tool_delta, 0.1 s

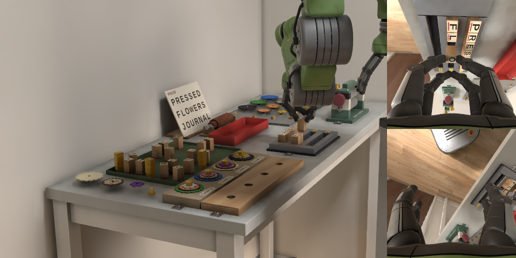R 515 321 1711, 0 100 0, -100 0 5, 126, tips 18 -74 147, 18 74 147, -18 74 147, -18 -74 147. L 303 407 1799, 17 94 29, -87 0 50, 15, tips 18 15 146, 18 -16 146, -18 -5 146, -18 6 146. Base. Camera 497, -1 24 97, 100 3 0

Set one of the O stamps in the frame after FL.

R500500500 L504500511500500501485t500492496i500512495m500514493r500486493 B500500500
